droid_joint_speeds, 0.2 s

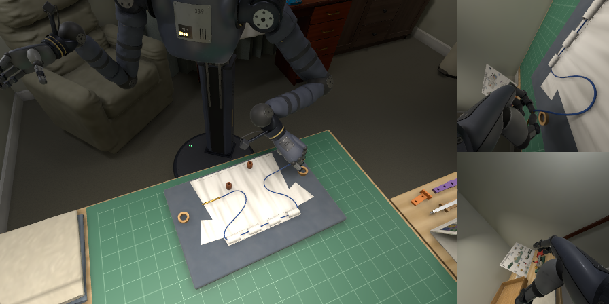R joints 8 16 20 142 11 -68 85, 511 -336 402, 89 41 -19, 43 -89 12, 96, tips 15 -12 123, 21 106 124, 4 106 125, -13 107 122, -28 104 102. L joints -7 44 -17 127 -12 -112 60, 344 416 78, -27 38 -89, -69 -72 -10, 0, tips 18 -37 106, 20 -53 107, 6 -45 62, -10 -43 56, -22 -41 51. Torso joints 735. Base. Camera 906 328 817, -59 -16 -79, -26 97 0

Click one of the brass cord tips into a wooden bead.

[0.00, 0.00, 0.00, 0.00, 0.00, 0.00, 0.00, 0.00, 0.000, 0.000, 0.000, 0.000, 0.000, 0.000, 0.000, 0.000, 0.000, 0.000, 0.000, 0.000, 0.000, 0.000, 0.000, -0.10, -0.21, 0.09, 0.22, -0.31, -0.07, 0.47, 1.00, 0.000, 0.000, 0.000, -0.002, -0.008, 0.006, 0.000, 0.000, 0.000, 0.000, 0.000, 0.000, 0.000, 0.000, 0.000, 0.000, 0.000, 0.000, 0.00]
